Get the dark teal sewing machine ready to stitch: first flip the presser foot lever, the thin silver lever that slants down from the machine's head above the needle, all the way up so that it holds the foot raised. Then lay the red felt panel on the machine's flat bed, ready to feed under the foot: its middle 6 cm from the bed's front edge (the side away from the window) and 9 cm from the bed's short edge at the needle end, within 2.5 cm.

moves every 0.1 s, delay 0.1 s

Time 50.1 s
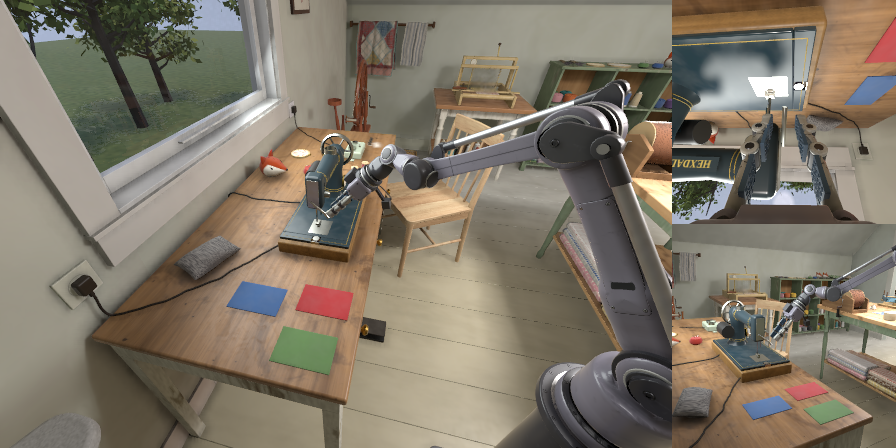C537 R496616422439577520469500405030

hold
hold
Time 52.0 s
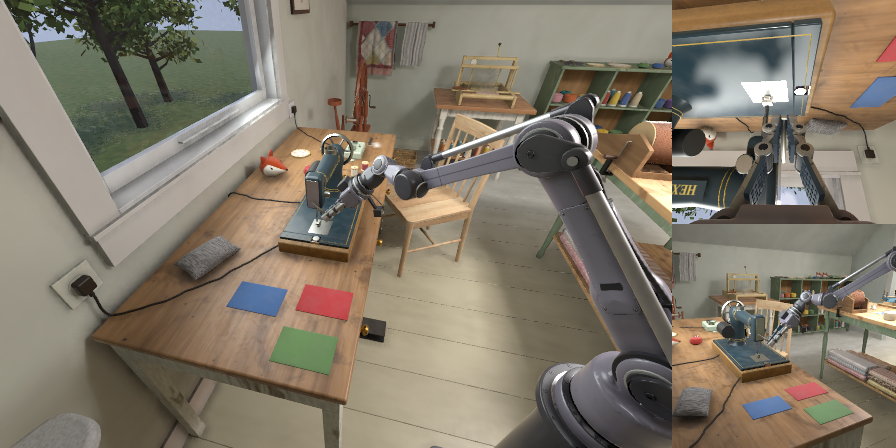C537 R492622423440577520468499405007

R506483498499499492500
R506478498499499491500
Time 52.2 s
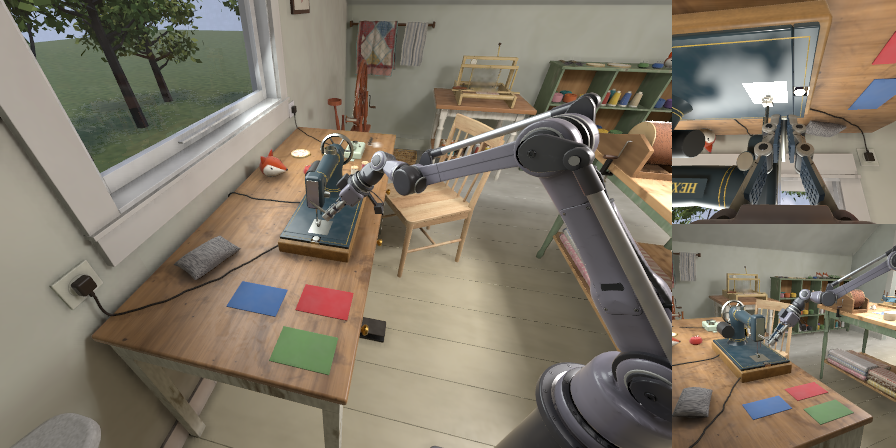C538 R492629422443580518468499405007

R503476498498499491500
R500477499498499492500
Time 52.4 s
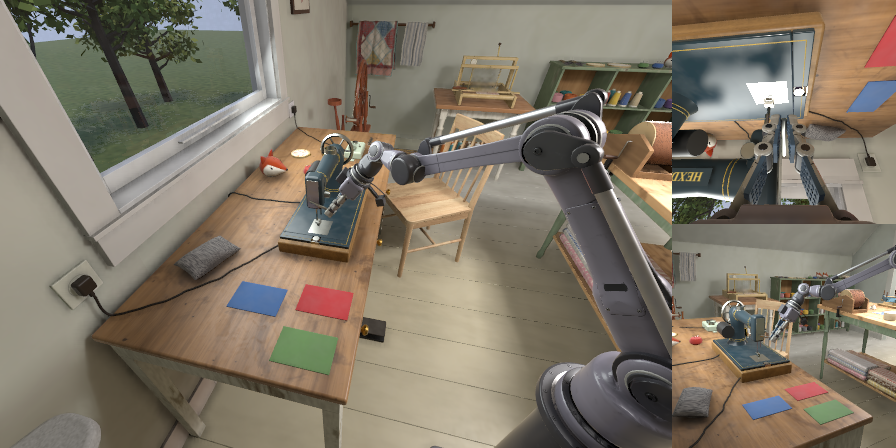C537 R495617423449585517468499405007

R498481500499499494500
R497486500499499496500
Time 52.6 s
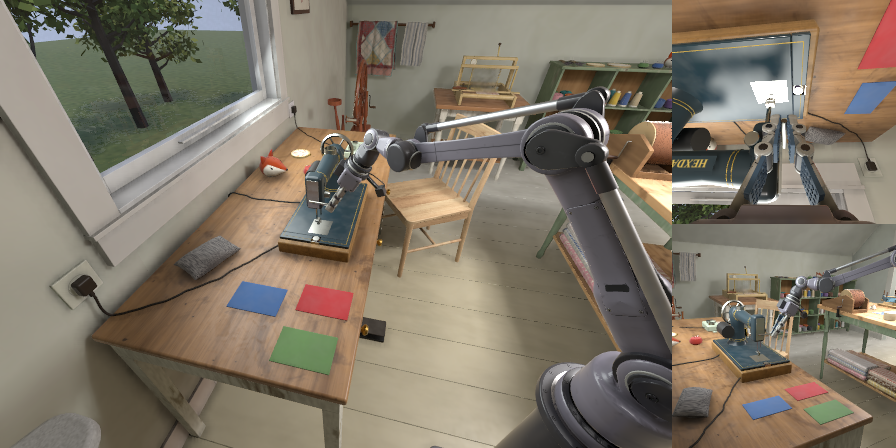C537 R495612423456588515468500405007

hold
R499497499500499500500
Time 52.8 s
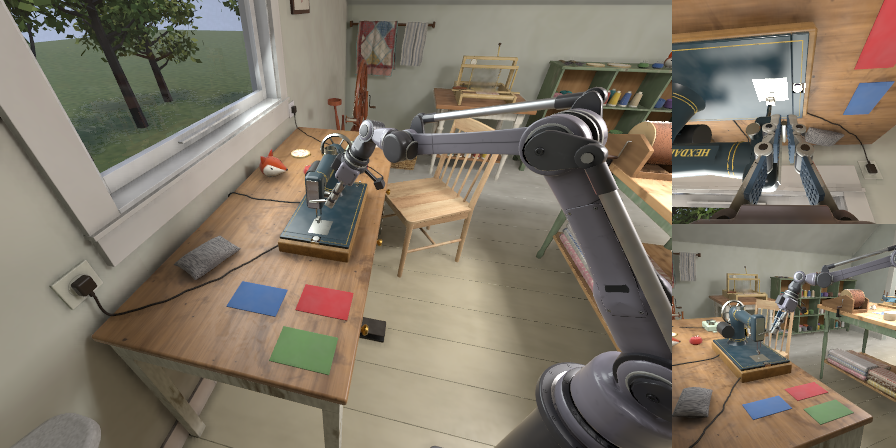C537 R495609423459590514468500405007

hold
hold
R500500500500500500500
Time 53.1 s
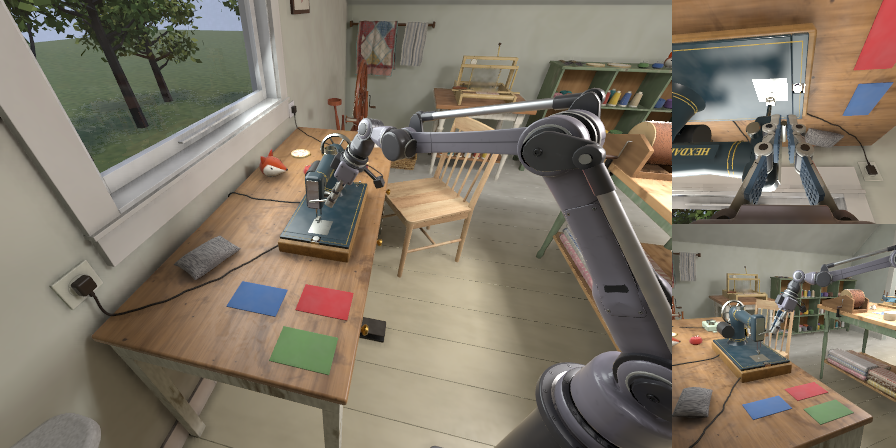C538 R493618422460591514468500405007

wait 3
R500500500500500500519
hold
hold
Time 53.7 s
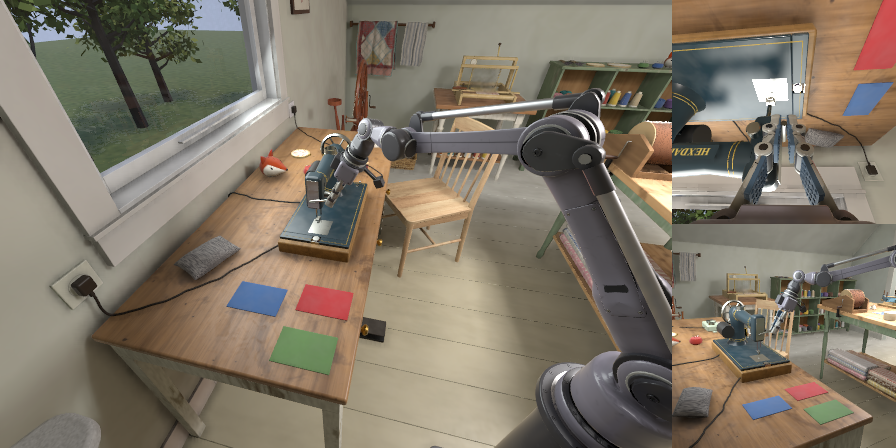C537 R495609423460591514468500405016

hold
R503499498
